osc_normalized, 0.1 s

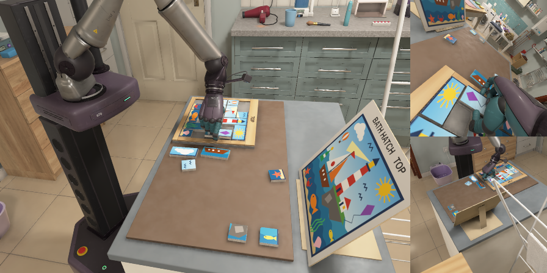R 464 176 26, 0 0 -100, 39 -92 0, 23, tips 16 21 107, 17 72 107, 7 45 63, -10 43 56, -22 42 51. Camera 883 -477 579, -48 66 -58, 83 55 -5

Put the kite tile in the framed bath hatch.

[0.000, 0.000, 0.000, 0.000, 0.000, 0.000, 0.84, 0.000, 0.000, 0.000, 0.000, 0.000, 0.000, 0.000, 0.000, 0.000, 0.000, 0.000, 0.000, 0.000, 0.000, 0.000]
